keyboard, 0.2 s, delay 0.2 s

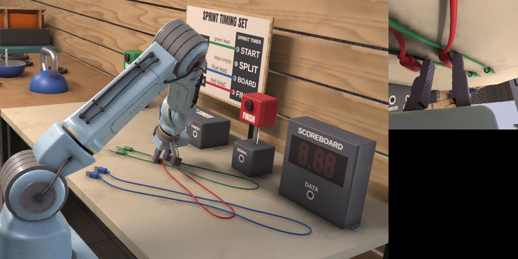R -68 533 1374, -29 89 36, -79 0 -62, 26. Base. Camera 552, 2 30 95, 100 -8 0

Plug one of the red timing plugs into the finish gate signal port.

> w1 x26
